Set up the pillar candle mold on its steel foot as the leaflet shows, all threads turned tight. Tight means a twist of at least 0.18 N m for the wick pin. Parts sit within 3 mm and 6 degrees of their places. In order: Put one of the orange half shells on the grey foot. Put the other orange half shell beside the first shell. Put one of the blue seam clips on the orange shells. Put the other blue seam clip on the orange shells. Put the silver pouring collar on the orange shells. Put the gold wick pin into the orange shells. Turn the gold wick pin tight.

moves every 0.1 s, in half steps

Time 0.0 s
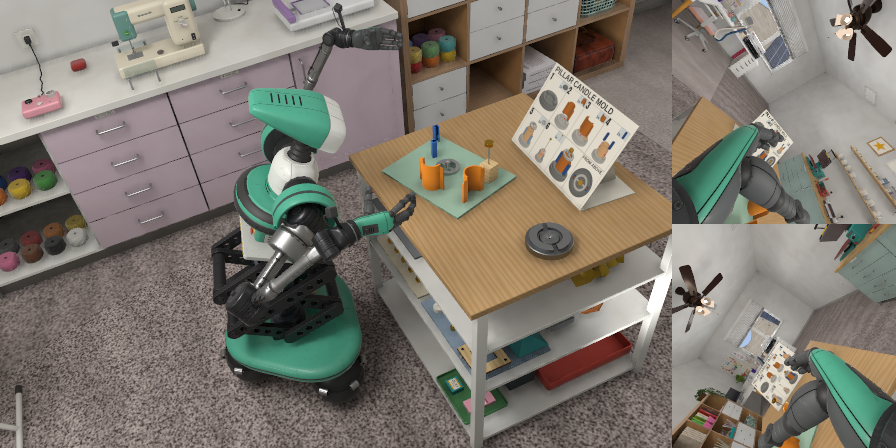C542 R496764565537492593593504463096t515488623i521606624m504606625r487607622l472604602e390823534 L502740733541486410409490460096t515512623i521394624m504394625r487393622l472396602e415818769

hold
R498494500e506506497 L498494498
R496482499e521512491 L494480499e502486498
R493466497500500498500e527506488 L492464499500500498500e501472496
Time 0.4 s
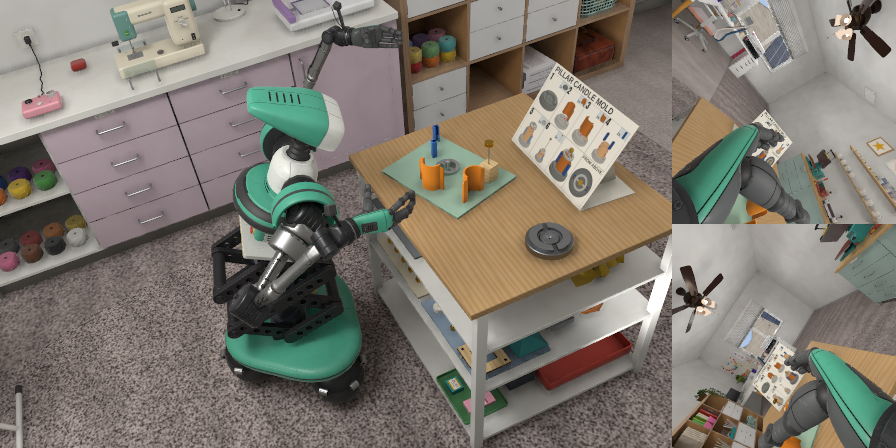C542 R495761565537492593593504463096t515488623i521606624m504606625r487607622l472604602e392824533 L501737733540486410409490461096t515512623i521394624m504394625r487393622l472396602e415817769

R493456497e528492486 L492452497e497458494
R496448499e532482483 L494444499502500498500e495446495
R498446500500500500500e528474486 L498446500e495444495
R500452502e519468489 L502452500e495450495
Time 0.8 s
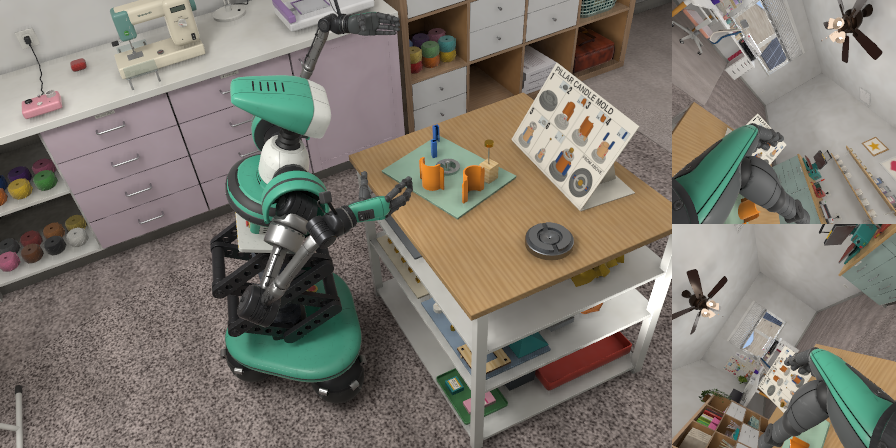C542 R494749565536491593593502464096t515488623i521606624m504606625r487607622l472604602e399821529 L500725733540486409408492461096t515512623i521394624m504394625r487393622l472396602e414806768

R502462502e509470495 L502462500e495458493
R502460500e511468494 L502462500e495458493
R500458500e512468496 L500460500e495456493
R500460500e512468496 L500458500e497456492
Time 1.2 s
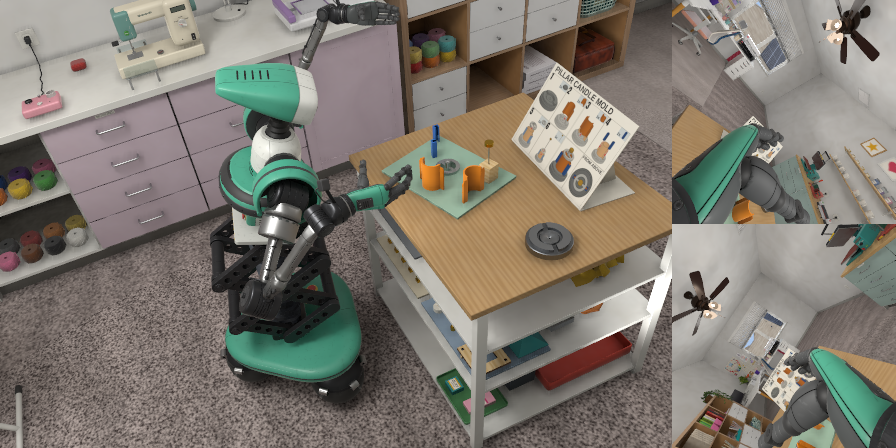C542 R494740565536491593593503464096t515488623i521606624m504606625r487607622l472604602e402814528 L500716733540486410408492461096t515512623i521394624m504394625r487393622l472396602e413796766

R502462500e510468499 L502462500e497458492
R504462499e512468498 L504462499e499458492
R504462501500502502500e514470500 L504462501498500502500e499458492
R504464501e516472502 L504466501e501462492
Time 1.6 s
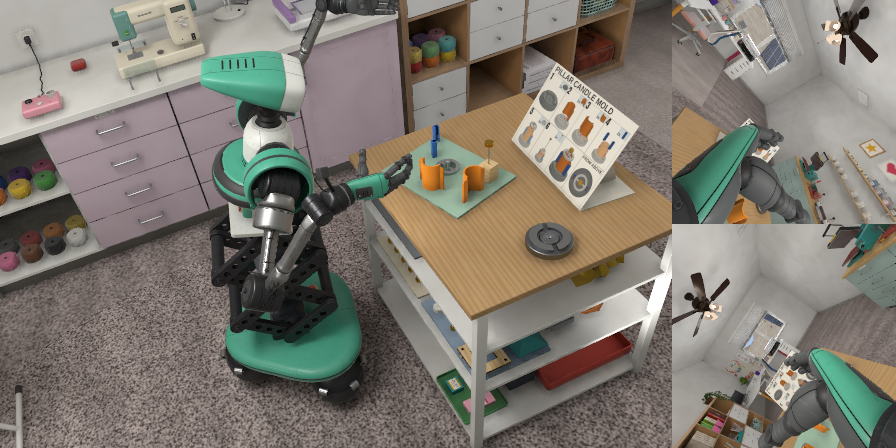C542 R495732565537491593593503463096t515488623i521606624m504606625r487607622l472604602e405807528 L501708733540485410408491461096t515512623i521394624m504394625r487393622l472396602e413787765

R502472502500500502500e515478508 L504474501e501468490
R504484499e516490512 L506486501e501480490
R504496499498500502500e516500510 L506498501500498502500e503492493
Re511504504
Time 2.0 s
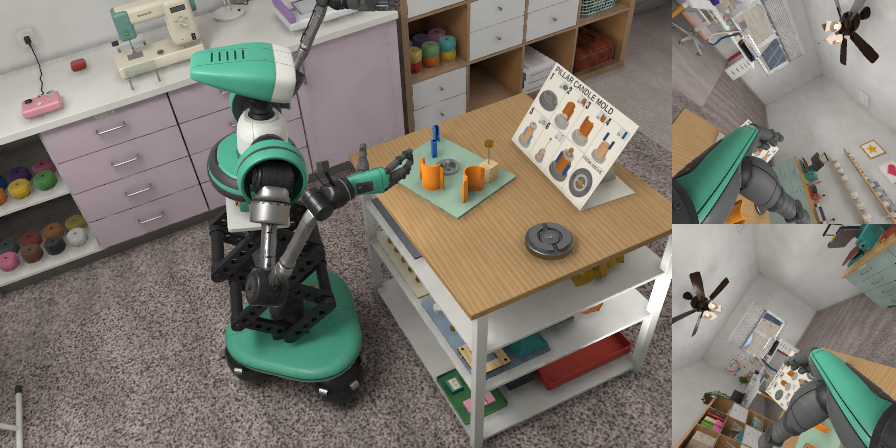C542 R496729565537492593593504464096t515488623i521606624m504606625r487607622l472604602e408804530 L502706733541486410409490460096t515512623i521394624m504394625r487393622l472396602e413783762

hold
hold
hold
B500499500
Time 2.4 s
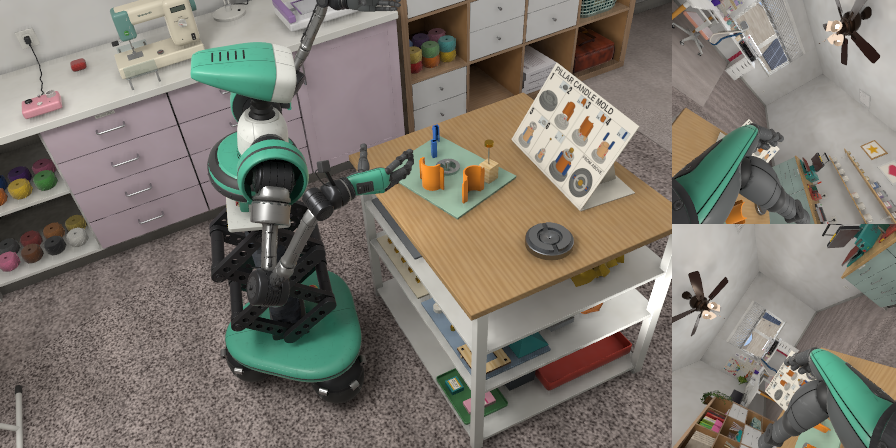C542 R496729565537492593593504463096t515488623i521606624m504606625r487607622l472604602e409805530 L502706733541486410409490460096t515512623i521394624m504394625r487393622l472396602e413783762

B502494501
B504486501
B507477502
B510468503
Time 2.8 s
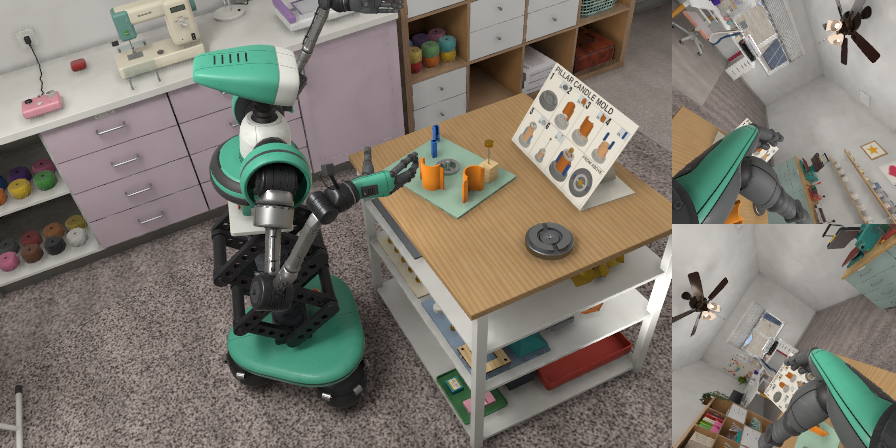C542 R499729559536492593593504464096t515488623i521606624m504606625r487607622l472604602e412805524 L505706728541486410409490460096t515512623i521394624m504394625r487393622l472396602e416783757

B513460504
B515454505
B517448505
B518443506
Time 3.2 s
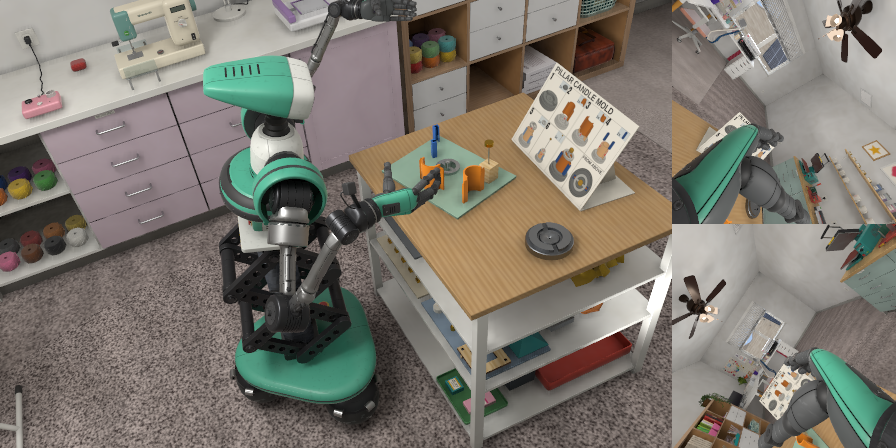C542 R511729541535492593594504465096t515488623i521606624m504606625r487607622l472604602e423805506 L514706709543486411410490458096t515512623i521394624m504394625r487393622l472396602e424783739

B519439506
B520436506
B521434506
B521434507
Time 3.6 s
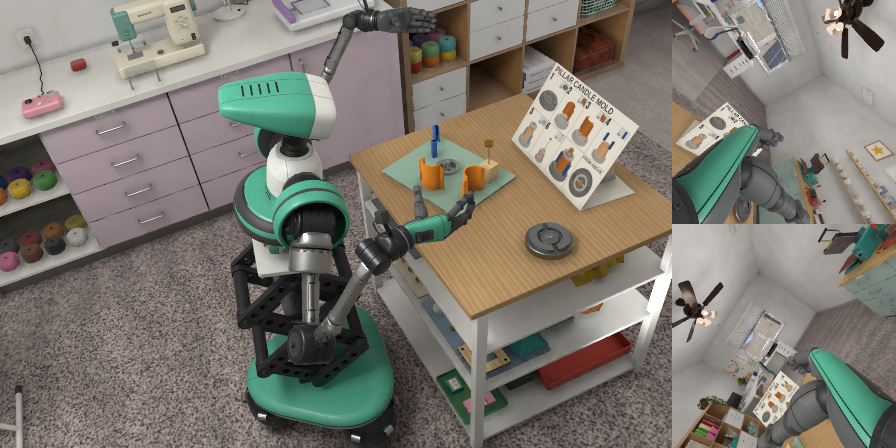C542 R527729517533492594594504467096t515488623i521606624m504606625r487607622l472604602e440805481 L527706685544486412410490457096t515512623i521394624m504394625r487393622l472396602e435783714

B520436507
B520439506
B519442505
B517446505
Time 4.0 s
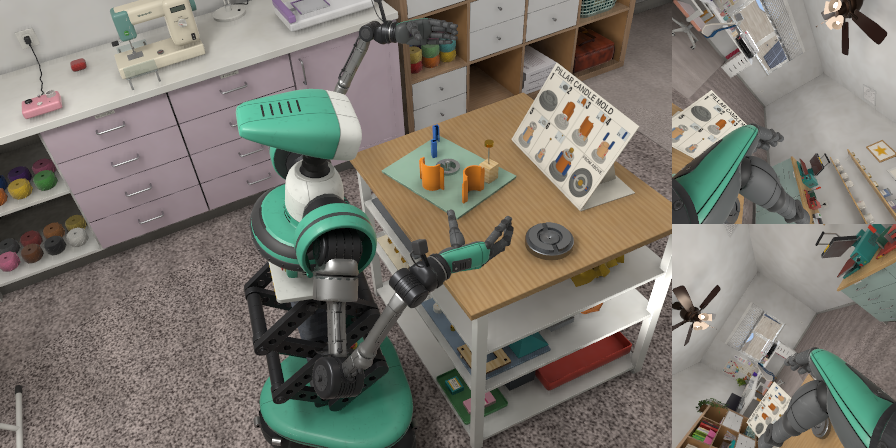C542 R542729495531492595595504469096t515488623i521606624m504606625r487607622l472604602e456805457 L539706663546486412411490455096t515512623i521394624m504394625r487393622l472396602e448783690

B514452505
B513460504
B510467503
B508475502
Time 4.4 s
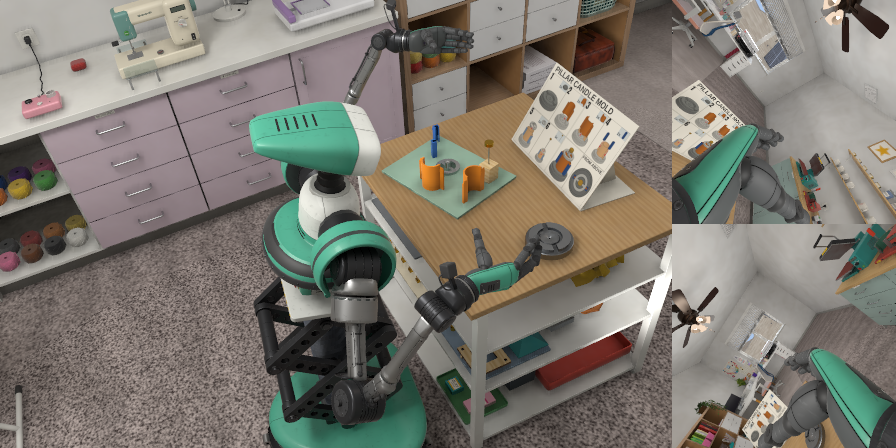C542 R552729481530492595595504470096t515488623i521606624m504606625r487607622l472604602e467805441 L547706649547486413412490454096t515512623i521394624m504394625r487393622l472396602e456783674

B505484502
hold
hold
hold
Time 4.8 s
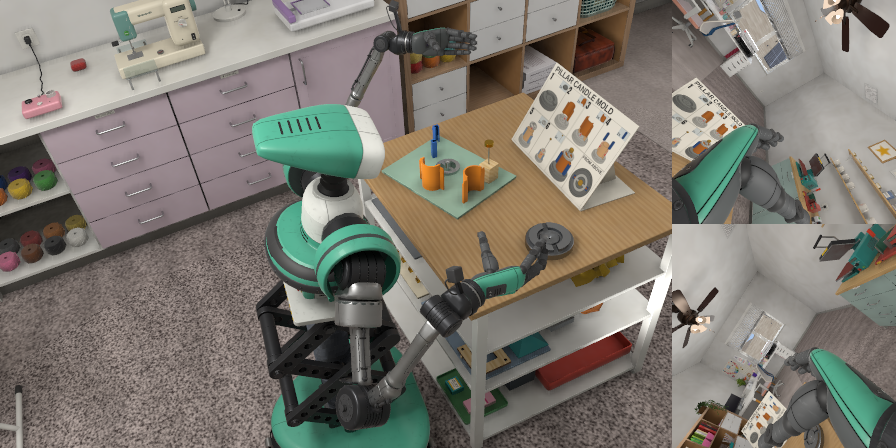C542 R553729479530492595595504470096t515488623i521606624m504606625r487607622l472604602e470805438 L548706647547486413412490454096t515512623i521394624m504394625r487393622l472396602e457783670

hold
hold
hold
hold
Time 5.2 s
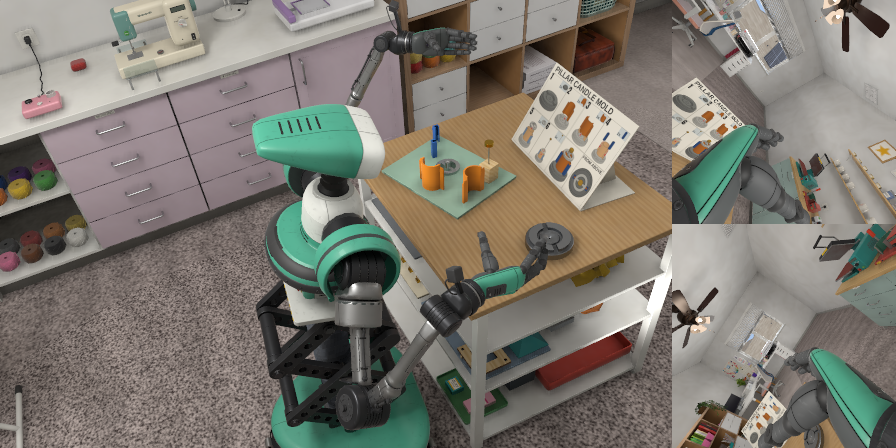C542 R554729479530492595595504470096t515488623i521606624m504606625r487607622l472604602e470805438 L548706647547486413412490454096t515512623i521394624m504394625r487393622l472396602e457783670

hold
hold
hold
hold
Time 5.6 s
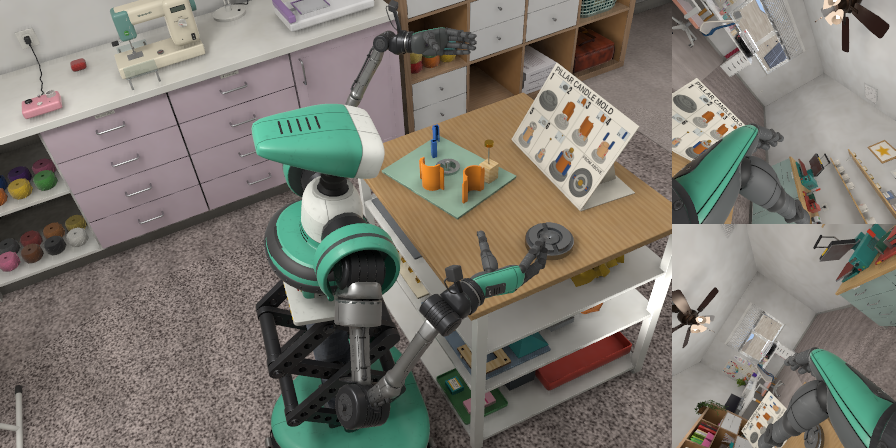C542 R554729479530492595595504470096t515488623i521606624m504606625r487607622l472604602e470805438 L548706647547486413412490454096t515512623i521394624m504394625r487393622l472396602e457783670

Lr500501500
Li501500500m501500500r500518501l500505503
Li502500500r501547490l503533506
Lm502500500r502563461l507560489
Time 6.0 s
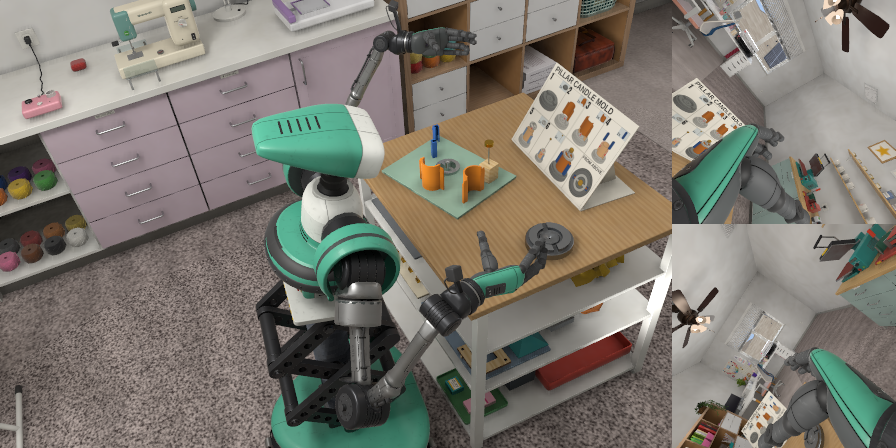C542 R554729479530492595595504470096t515488623i521606624m504606625r487607622l472604602e470805438 L548706647547486413412490454096t515512623i522395624m505394625r488427618l474416609e457783670

Li502500500r502546449l507559460
Lr502519456l502531454
Lr501503479l501506468
Ll500499491
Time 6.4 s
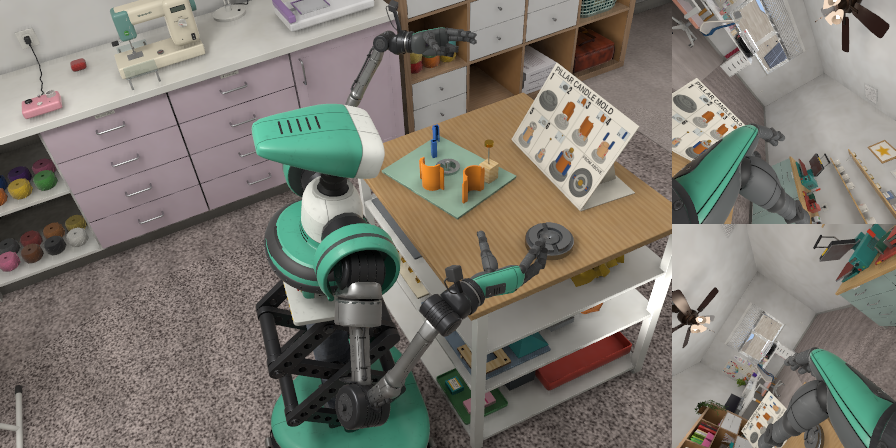C542 R554729479530492595595504470096t515488623i521606624m504606625r487607622l472604602e470805438 L548706647547486413412490454096t515512623i524395624m506394625r490460568l478461562e457783670

L500500500502500500500t500498501i500505501m500502500r500500498l501500496
L500498500512498496500t500493501i500511501m500508500
L500498500523498493500t500489501i500514501m500512500
L500506500537498489500t500488501i500512500m500512500
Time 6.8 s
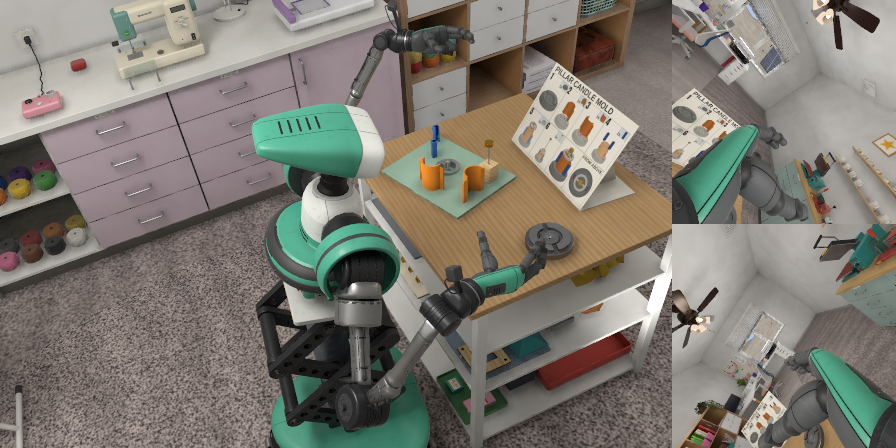C542 R554729479530492595595504470096t515488623i521606624m504606625r487607622l472604602e470805438 L548706647548495412412499452083t515504624i524407626m506403625r490460566l479461560e458781671

L502516500546498485500t500487500i500511500m500512500
L504528501550500485500t500488500i500511500m500512500
L506538501552502482500t500488500i500511500m500512500
L508552499554504484500t500488500i500511500m500512500
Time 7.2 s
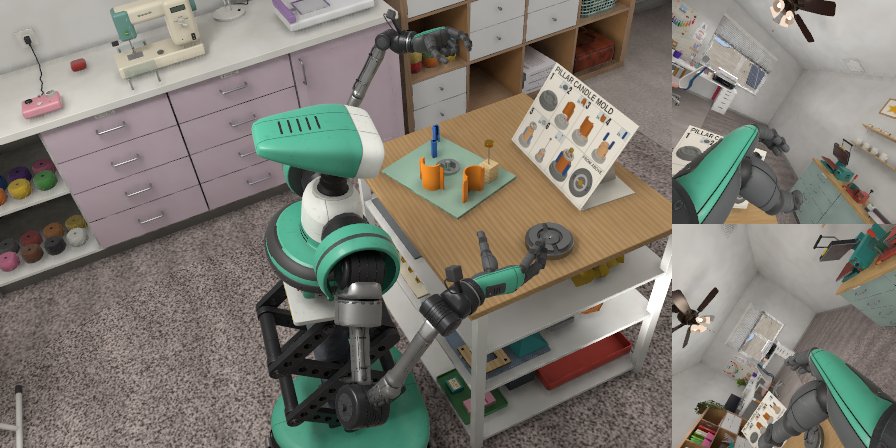C542 R554729479530492595595504470096t515488623i521606624m504606625r487607622l472604602e470805438 L549714648549523416414528458055t515489624i524421626m506418625r490460566l479461560e459782670

L510562499554508484500t500489500i500505500m500512500
L510570499555512486500t500491500i500505500m500505500
L510578501553512486500t500498500m500504500
L512586500553516486500t500501500i500501500m500501500
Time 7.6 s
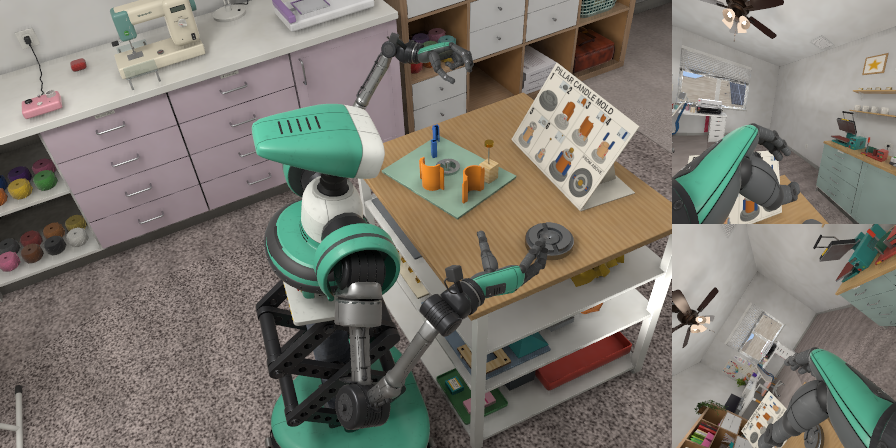C542 R554729479530492595595504470096t515488623i521606624m504606625r487607622l472604602e470805438 L551732648546550427415550481039t515480625i524427626m506426625r490460566l479461560e460787668

L512592498553518488500t500494499i500505499m500506499r500500499l500500499
L512594498553520490500t500499500i500501500m500501500
L512596498551522492500t500494499i500504499m500503499
L512598498550524495500t500501500i500498500m500498500
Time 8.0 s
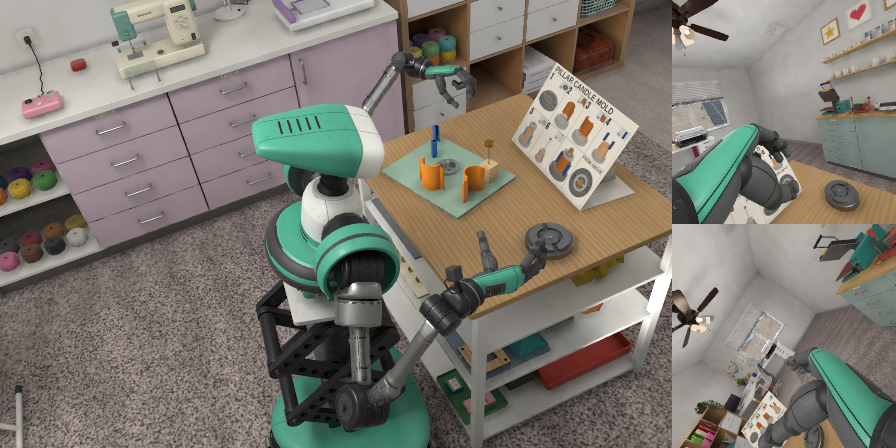C542 R554729479530492595595504470096t515488623i521606624m504606625r487607622l472604602e470805438 L554754648540573444419556515032t515477624i524430625m506429625r490460566l479461559e460793665

L512600498550524497500r500500501l500500501
L512598496548526499500
L512598496548528499500
L512596496547530501500
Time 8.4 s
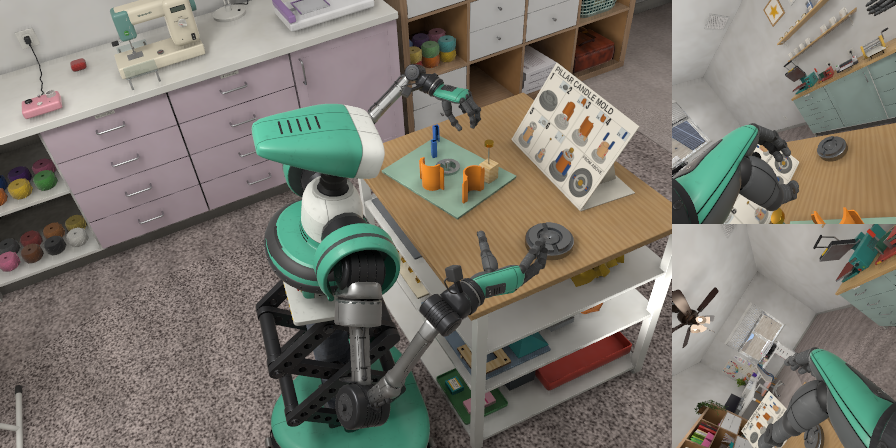C542 R554729479530492595595504470096t515488623i521606624m504606625r487607622l472604602e470805438 L556777648532589467426545550036t515478624i524428625m506428625r490460566l478461560e460795664

L510594497547530503500
L508590497548532507500
L508586497546532509500
L508574497540530510500
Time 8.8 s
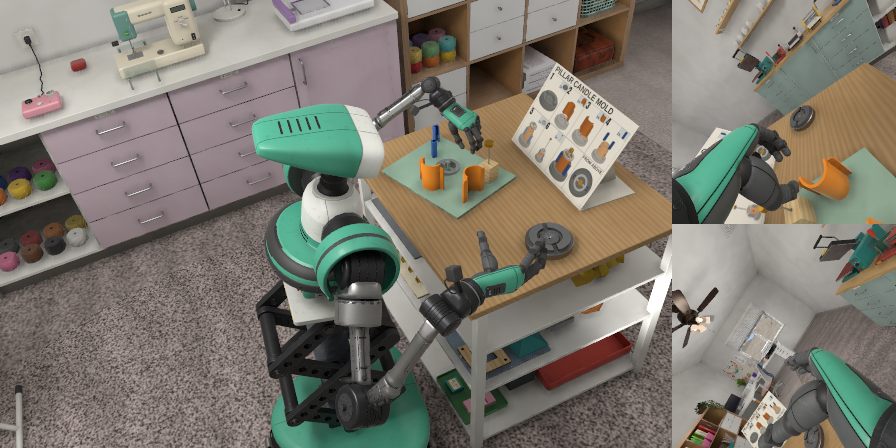C542 R554729479530492595595504470096t515488623i521606624m504606625r487607622l472604602e470805438 L558797649521597493440519577036t515478624i524428625m506428625r490460566l478461560e463793664

L505560495536528509500
L501542496527522508500
L499528496519514507500
L500512498511508504500
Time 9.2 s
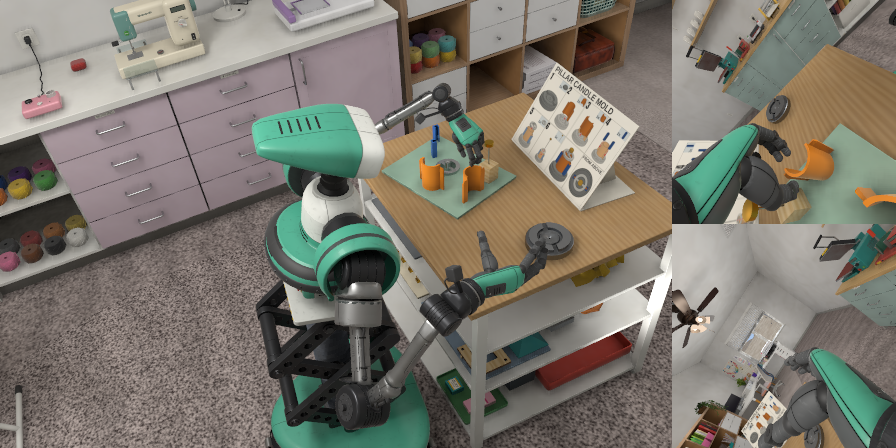C542 R554729479530492595595504470096t515488623i521606624m504606625r487607622l472604602e470805438 L558805648515598508451500587036t515478624i524428625m506428625r490460566l478461560e467792664

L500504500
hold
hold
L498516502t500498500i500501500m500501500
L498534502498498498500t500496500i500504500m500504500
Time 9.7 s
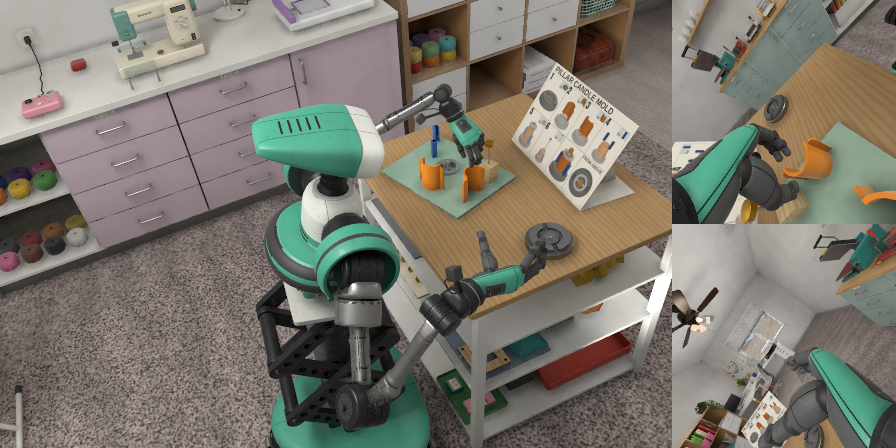C542 R554729479530492595595504470096t515488623i521606624m504606625r487607622l472604602e470805438 L558807649515598509452499588035t515478624i524428625m506428625r490460566l478461560e467792664

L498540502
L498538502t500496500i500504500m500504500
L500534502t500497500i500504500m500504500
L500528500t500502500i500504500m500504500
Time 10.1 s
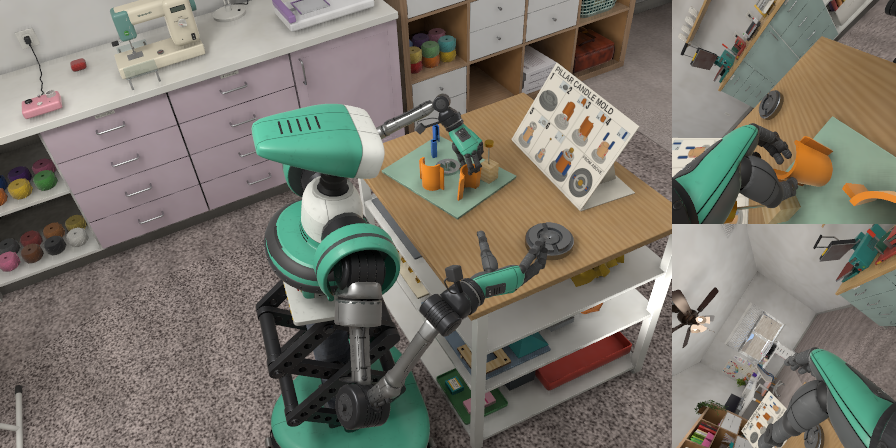C542 R554729479530492595595504470096t515488623i521606624m504606625r487607622l472604602e470805438 L558815649516598508451501587026t515473624i524433625m506433625r490460566l478461560e464795663

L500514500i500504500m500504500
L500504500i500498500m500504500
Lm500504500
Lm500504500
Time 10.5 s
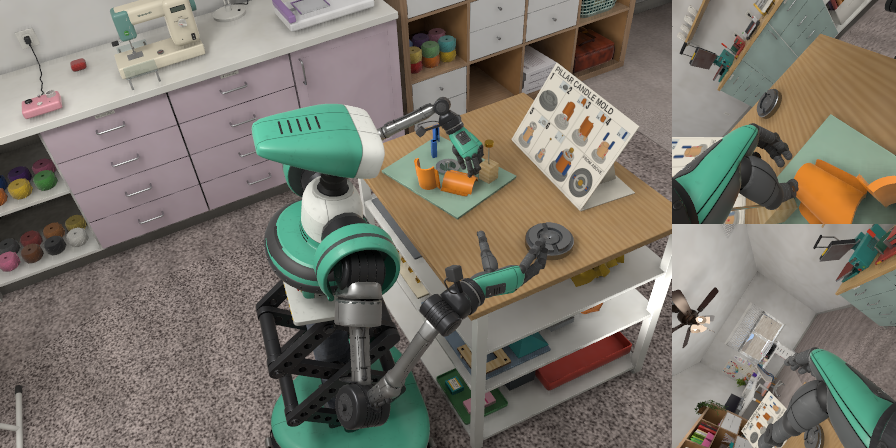C542 R554729479530492595595504470096t515488623i521606624m504606625r487607622l472604602e470805438 L558817649516598508451500587026t515476624i524433625m506438625r490460566l478461560e464796663

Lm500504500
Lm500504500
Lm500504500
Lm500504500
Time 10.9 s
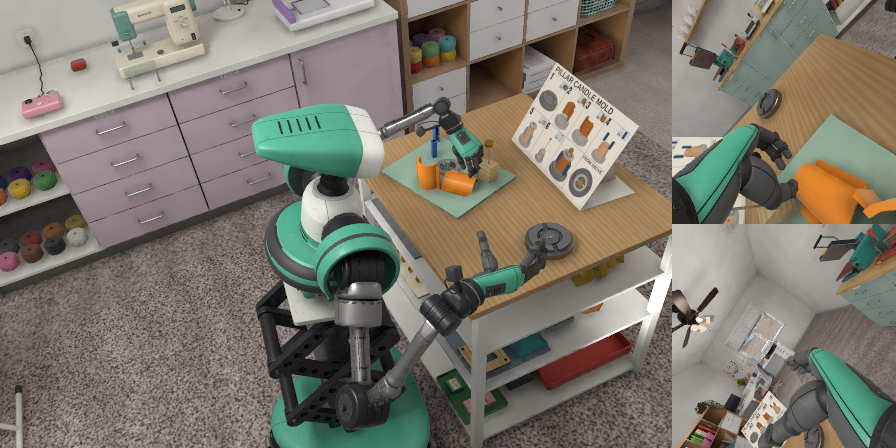C542 R554729479530492595595504470096t515488623i521606624m504606625r487607622l472604602e470805438 L558817649516598508451500587024t515476624i524432625m506443625r490460566l478461560e464796663

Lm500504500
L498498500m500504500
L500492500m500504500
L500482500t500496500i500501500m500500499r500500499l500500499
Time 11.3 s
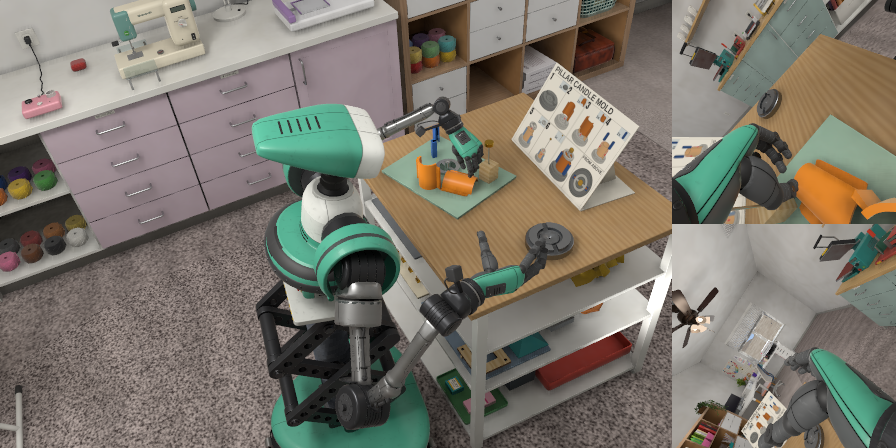C542 R554729479530492595595504470096t515488623i521606624m504606625r487607622l472604602e470805438 L558817649516598508451500587022t515476624i524432625m506447625r490460566l478461560e464796663

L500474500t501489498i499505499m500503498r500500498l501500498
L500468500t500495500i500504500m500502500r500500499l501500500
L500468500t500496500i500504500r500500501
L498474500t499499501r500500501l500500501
